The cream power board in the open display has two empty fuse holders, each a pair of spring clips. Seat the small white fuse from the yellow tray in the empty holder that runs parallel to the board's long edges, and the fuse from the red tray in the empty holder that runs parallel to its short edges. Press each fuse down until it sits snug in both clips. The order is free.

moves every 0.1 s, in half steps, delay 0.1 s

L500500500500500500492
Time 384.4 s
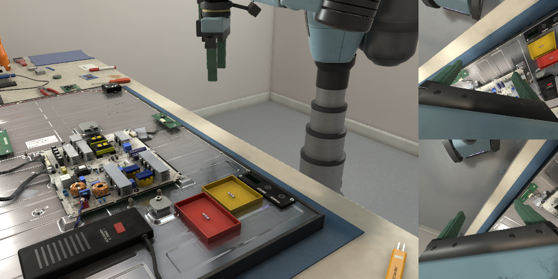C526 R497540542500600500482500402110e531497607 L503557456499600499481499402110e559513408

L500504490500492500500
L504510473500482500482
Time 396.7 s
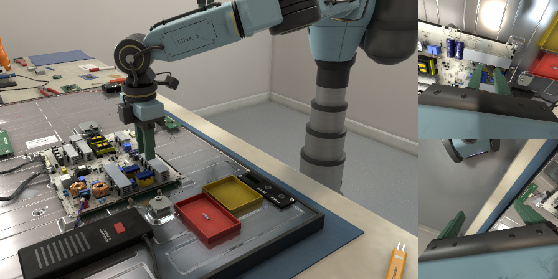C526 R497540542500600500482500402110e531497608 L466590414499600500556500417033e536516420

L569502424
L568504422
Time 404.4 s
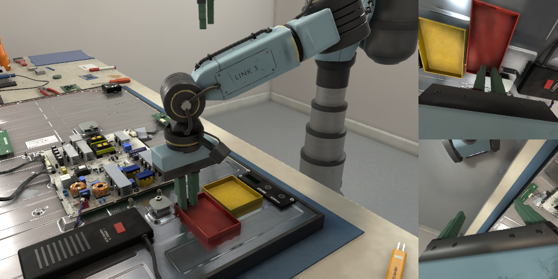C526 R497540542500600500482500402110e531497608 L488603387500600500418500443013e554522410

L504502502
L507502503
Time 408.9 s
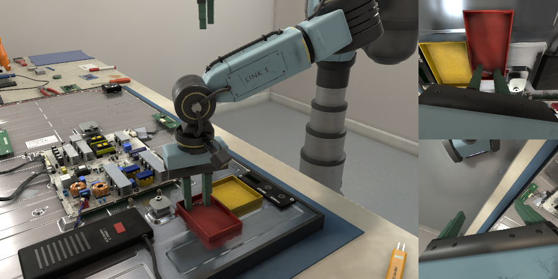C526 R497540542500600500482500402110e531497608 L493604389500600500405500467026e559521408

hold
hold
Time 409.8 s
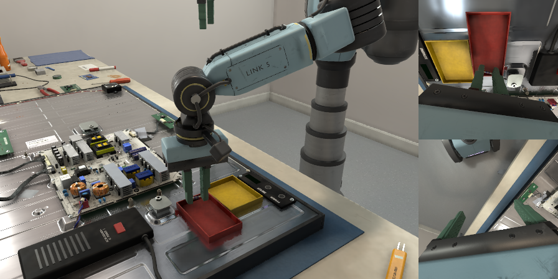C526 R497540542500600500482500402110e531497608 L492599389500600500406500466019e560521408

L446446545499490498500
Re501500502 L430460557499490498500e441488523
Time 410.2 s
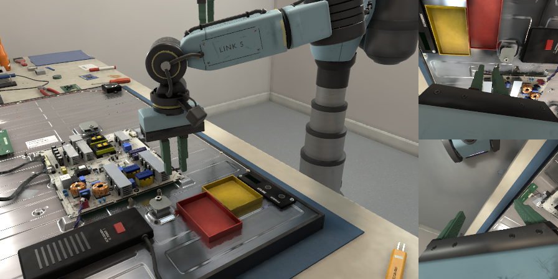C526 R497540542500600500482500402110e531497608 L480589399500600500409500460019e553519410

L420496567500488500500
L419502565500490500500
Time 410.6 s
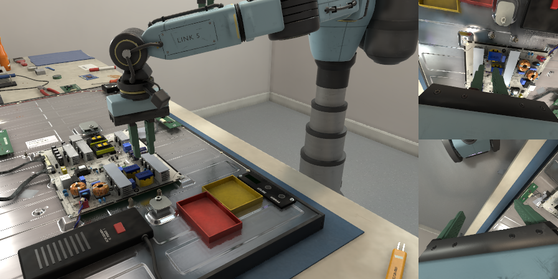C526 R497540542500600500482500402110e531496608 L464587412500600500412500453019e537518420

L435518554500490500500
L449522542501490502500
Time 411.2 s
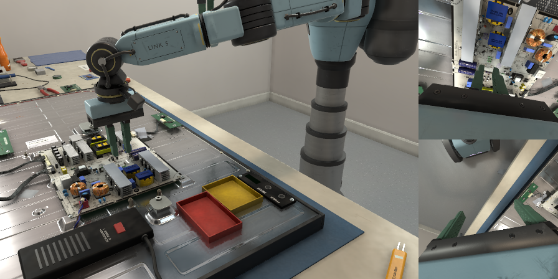C526 R497540542500600500482500402110e531496608 L448593425500600500417500444019e520524437

L500502500500500500500
hold
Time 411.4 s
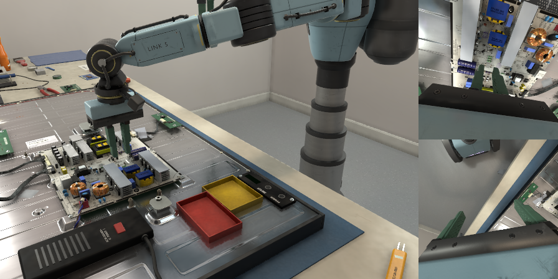C526 R497540542500600500482500402110e531496608 L448594425500600500418500443019e520524437

hold
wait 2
L501508497500498500500
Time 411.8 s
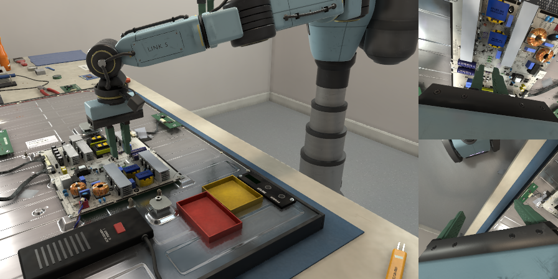C526 R497540542500600500482500402110e531496608 L448594425500600500418500443019e520524438

L501514497500496500500e496502505
L499518498e494504509
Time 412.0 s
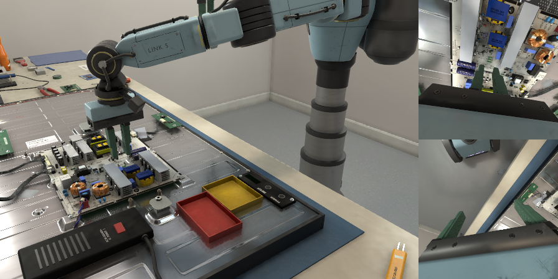C526 R497540542500600500482500402110e531496608 L448595425500600500418500442019e520524438

L499518498
L500520500
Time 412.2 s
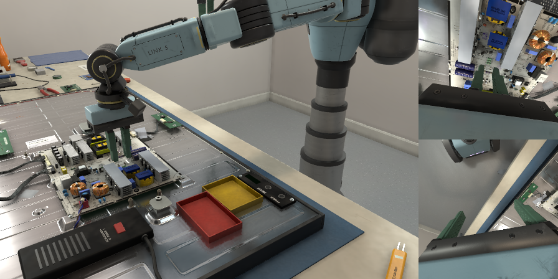C526 R497540542500600500482500402110e531496608 L448597425500600500419500442019e519525439

L500518500
L500516500
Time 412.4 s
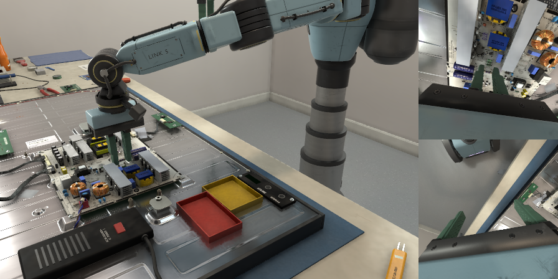C526 R497540542500600500482500402110e531496608 L448599425500600500419500442019e519526439

L500514500
L500510500
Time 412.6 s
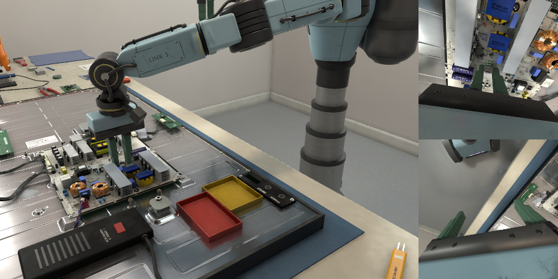C526 R497540542500600500482500402110e531496608 L448601425500600500419500442019e518527440

L500506500
hold
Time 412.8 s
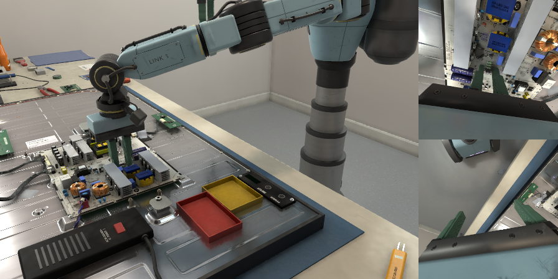C526 R497540542500600500482500402110e531496608 L448601425500600500419500442019e518528440

hold
L500502500500500500510
L500500500500500500507
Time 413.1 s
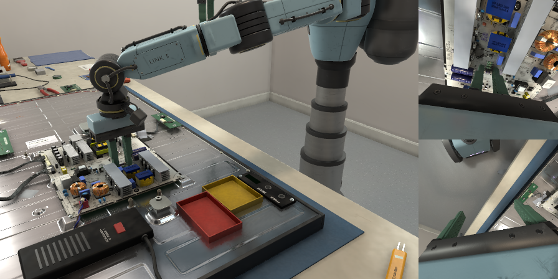C526 R497540542500600500482500402110e531496608 L448601425500600500419500442019e518528440

hold
L500496500
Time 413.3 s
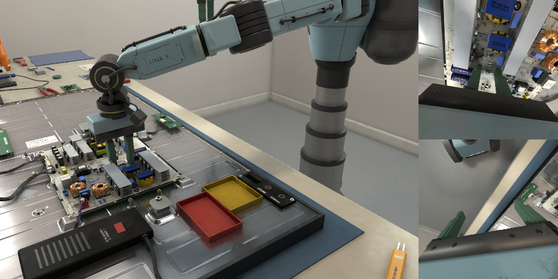C526 R497540542500600500482500402110e531496608 L448601425500600500419500442026e518528440

L500490500
L500480500
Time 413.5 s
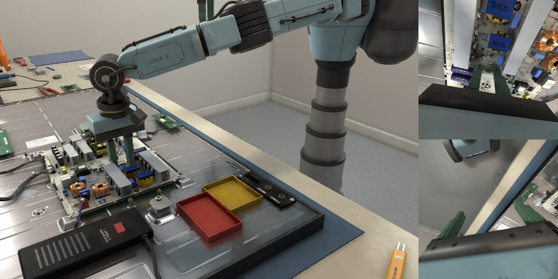C526 R497540542500600500482500402110e531496608 L448601425500600500419500442026e518528440

L500464500
L502450499500500500524
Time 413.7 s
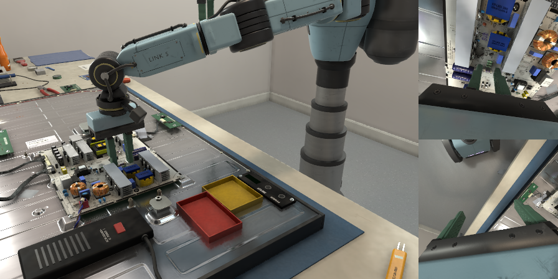C526 R497540542500600500482500402110e531496608 L448599425500600500419500442026e519526439

L506436498
L513426498500500500535
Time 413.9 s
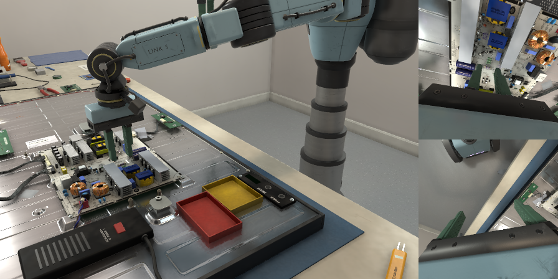C526 R497540542500600500482500402110e531496608 L448594425500600500419500442035e520524437

Re500500500 L522422497e528454464
L531428496
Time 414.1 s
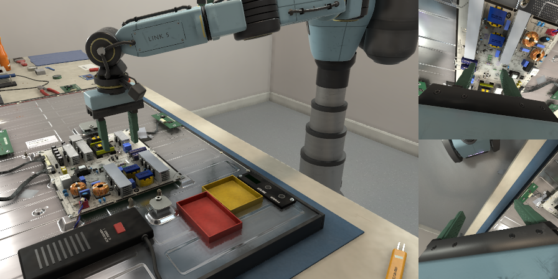C526 R497540542500600500482500402110e531496608 L449586425499600500419500442063e522519434

L538444496
L538460496
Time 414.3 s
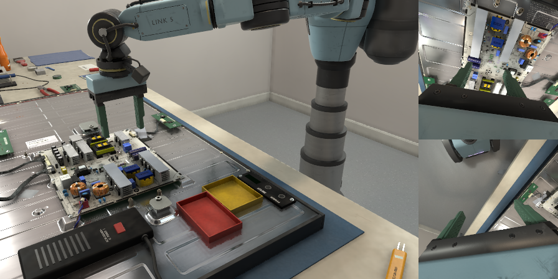C526 R497540542500600500482500402110e531496608 L452578424499600500419499442070e526514429

L529474497
L521484498501500497500
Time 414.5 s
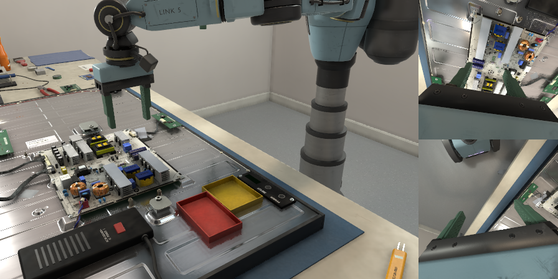C526 R497540542500600500482500402110e531496608 L456573424499600500419499442070e531513425

hold
hold
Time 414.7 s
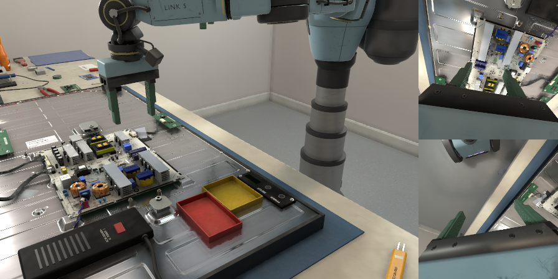C526 R497540542500600500482500402110e531496608 L459571424500600500419500442070e533512423

L500500500
hold
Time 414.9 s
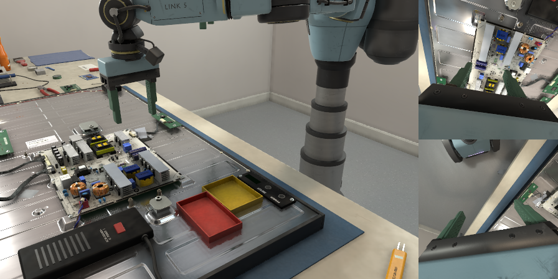C526 R497540542500600500482500402110e531496608 L459571424500600500419500442070e533512423

hold
hold
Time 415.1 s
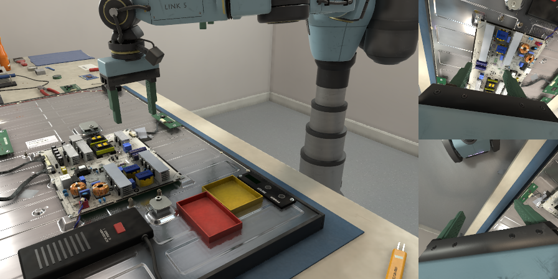C526 R497540542500600500482500402110e531496608 L459571424500600500419500442070e533512423

hold
hold
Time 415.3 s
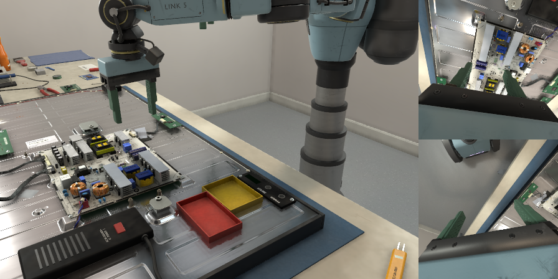C526 R497540542500600500482500402110e531496608 L459571424500600500419500442070e533512423

hold
hold
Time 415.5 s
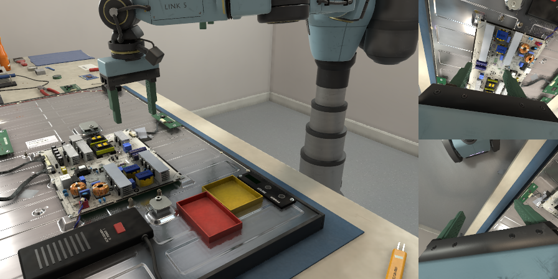C526 R497540542500600500482500402110e531496608 L459571424500600500419500442070e533512423

done
